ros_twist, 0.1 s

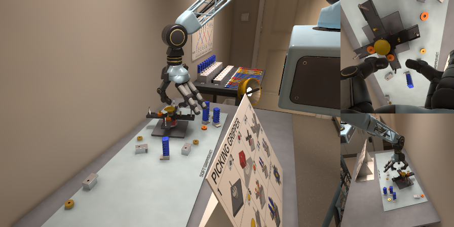R 560 -217 152, 2 0 -100, -99 12 -2, 37, tips 0 -32 158, 30 122 159, 0 29 160, -30 123 159. Camera 173 515 505, 44 -79 -43, -88 -47 -4

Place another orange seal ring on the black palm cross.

twist: {linear: {x: -0.156, y: -0.147, z: -0.027}, angular: {x: 0.07, y: 0.05, z: -0.38}}
gripper: {position: 0.037}
thumb: {thumb_x: 0.000, thumb_y: 0.000, thumb_z: 0.000}
index: {index_x: 0.000, index_y: 0.000, index_z: 0.000}
middle: {middle_x: 0.000, middle_y: 0.000, middle_z: 0.000}
ring: {ring_x: 0.000, ring_y: 0.012, ring_z: -0.008}
